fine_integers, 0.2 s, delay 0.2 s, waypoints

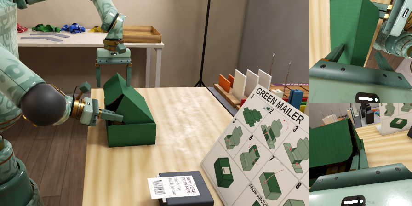R 464 -119 106, 96 1 -28, 1 -100 1, 2. L 456 -3 185, 0 -9 -100, -100 -1 1, 92. Base. Camera 390 -1024 542, 19 90 -39, 98 -19 4
46421,-11890,10584,-25152,-211,-18777,215,45576,-315,18453,21798,-21640,947,9210,0,0,0

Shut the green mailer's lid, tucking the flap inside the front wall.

45439,-11701,10584,-25192,-75,-18786,3664,46792,-345,16453,21900,-21529,1065,7816,-13,-36,9
